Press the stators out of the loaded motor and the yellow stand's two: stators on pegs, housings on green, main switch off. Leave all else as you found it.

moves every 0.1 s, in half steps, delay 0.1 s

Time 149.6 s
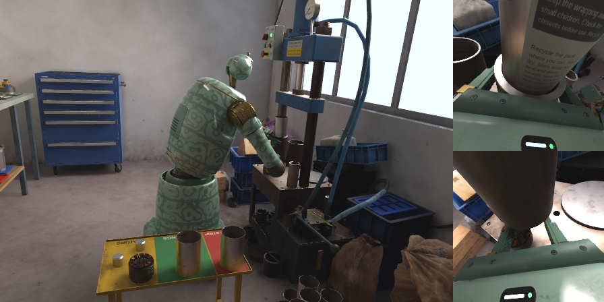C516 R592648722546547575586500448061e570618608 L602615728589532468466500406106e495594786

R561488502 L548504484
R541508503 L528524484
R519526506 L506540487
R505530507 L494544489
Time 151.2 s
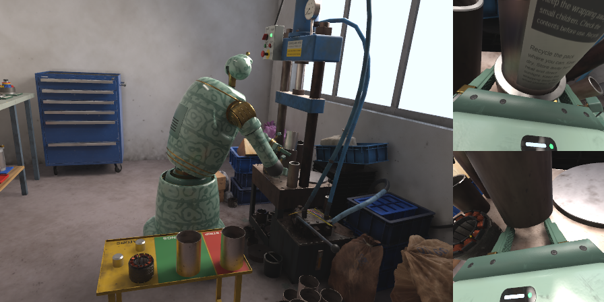C516 R603668722546545577586500449060e565621612 L618639734584536459468472410106e508593782

R474480459 L495496495502500498500
R470464454500502500500 L490496487509500493500
R456454439502504500500 L488498483515502488500
R442452427504506499540 L488498483518502485500
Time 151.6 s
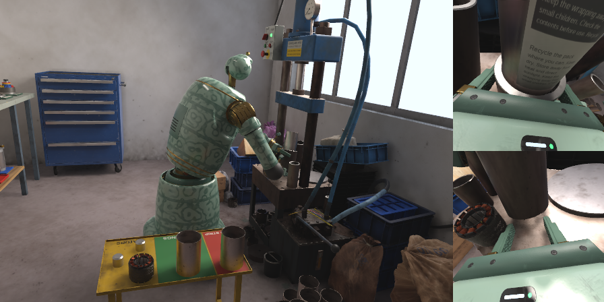C516 R597663712547544576585500448060e563622598 L616640731586535462467481408106e505600779

R433450420504508499540 L488498483518502485500
R430450425504510499529 L490498485517500488500
R423456452502518500500 L492500487511500490500
R422466488498526502500 L495502493505500493500
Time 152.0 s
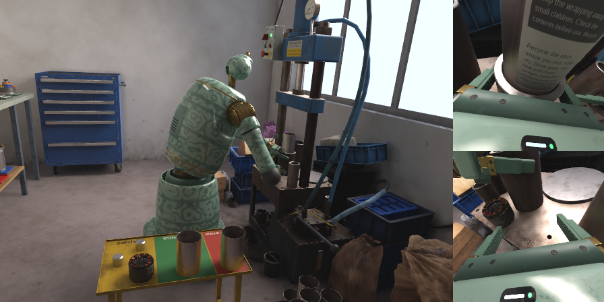C516 R585654698550543575583502444110e557623585 L614642728588533466465496406106e501606776

R439484540497530504500 L510498515503500494500
R462504582495530505500 L522498531505502493500
R477516604493530505500 L523500533504500497500
R483518603493526505500 L517502524502496502500
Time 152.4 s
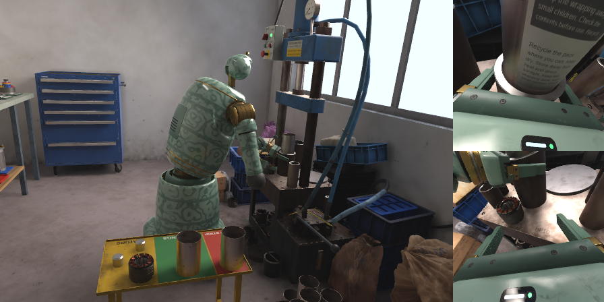C516 R572651706564546561568502427110e536633605 L615642728589530465463500407106e502606775

R485514587492520503500 L508500513502494502500
R488510564494516503500 L503500510500496502510
R493506535
R496500513
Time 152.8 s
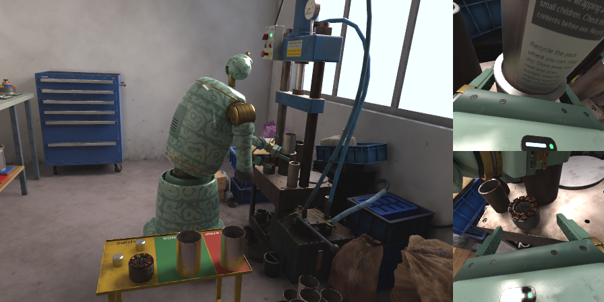C516 R570654722571550550557500418110e530633622 L616642729589531466465500406106e502607775

hold
L497500506500500500500
L478492513
R500498500 L453484524500498502500
